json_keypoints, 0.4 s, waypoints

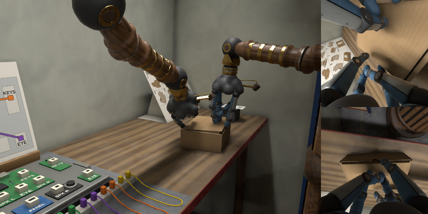R 515 -194 110, 7 3 -100, 20 98 4, 0, tips 0 25 159, 35 4 190, -2 33 187, -24 1 188. L 606 -84 95, 43 -57 -70, -90 -24 -36, 0, tips 0 -28 160, 32 -5 189, -1 -37 190, -32 -3 190. Base. Camera -272 620 401, 82 -53 -22, -54 -84 1
{"right": {"points": [507.3, -197.3, 229.3, 513.4, -203.9, 109.2, 517.3, -184.3, 110.0], "thumb": [0.0, 24.7, 159.3], "index": [35.3, 4.1, 190.1], "middle": [-1.7, 33.3, 187.4], "ring": [-24.4, 0.9, 188.1]}, "left": {"points": [553.9, -15.1, 178.7, 597.0, -86.2, 91.6, 615.0, -81.3, 98.8], "thumb": [0.0, -28.4, 160.0], "index": [31.8, -4.8, 189.1], "middle": [-1.0, -36.9, 190.3], "ring": [-32.0, -3.1, 189.9]}, "base": [0.0, 0.0, 0.000]}

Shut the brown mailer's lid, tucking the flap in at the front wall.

{"right": {"points": [509.0, -195.5, 220.6, 514.0, -200.9, 100.4, 517.7, -181.3, 101.3], "thumb": [0.0, 26.8, 159.3], "index": [28.3, 8.2, 188.6], "middle": [-0.7, 33.0, 188.6], "ring": [-51.5, 12.3, 191.6]}, "left": {"points": [554.8, -15.1, 177.9, 597.9, -86.2, 90.8, 615.9, -81.3, 98.1], "thumb": [0.0, -29.6, 158.8], "index": [31.9, -4.9, 189.1], "middle": [-1.0, -35.0, 190.0], "ring": [-31.7, -3.1, 190.1]}, "base": [0.1, 0.2, 0.000]}
